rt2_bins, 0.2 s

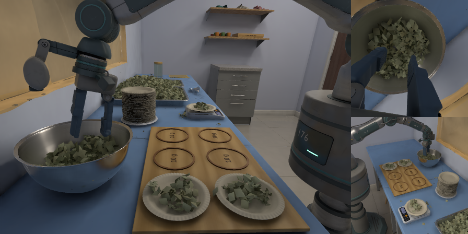R 819 92 148, 24 15 -96, 82 50 28, 53. Base. Camera 617 531 342, -6 -94 -33, -100 5 3

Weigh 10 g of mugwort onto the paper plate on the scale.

0 129 131 121 126 131 154 106 128 128 128
